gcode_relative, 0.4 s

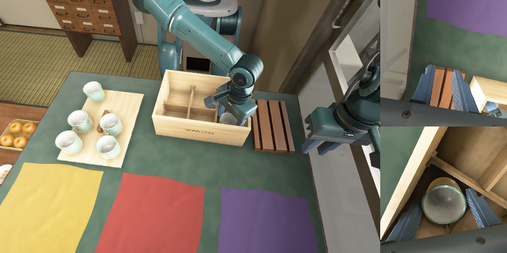R 461 146 801, 1 -1 -100, -73 -69 0, 66. L 593 324 923, 0 0 -100, 0 -100 0, 26. Base. Camera 828 56 1342, -52 -5 -85, -12 99 2

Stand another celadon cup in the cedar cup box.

T1 G91 G1 X-0.5 Y0.2 Z29.3
